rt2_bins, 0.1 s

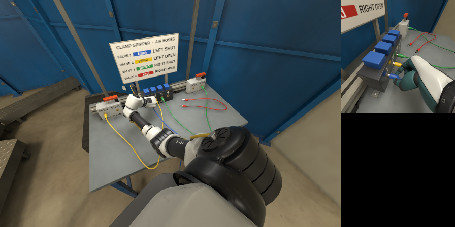R 581 -432 68, 48 -24 -85, -44 -90 0, 1, tips 16 36 124, 16 60 126, 7 45 63, -10 43 56, -22 42 51. Base. Head -48 49. Camera 47 -63 687, 43 -49 -76, -74 -67 0

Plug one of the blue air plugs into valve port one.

0 128 128 128 128 128 128 245 128 126 128 128 130 128 128 128 128 128 128 128 128 128 128 128 128 128 128 128
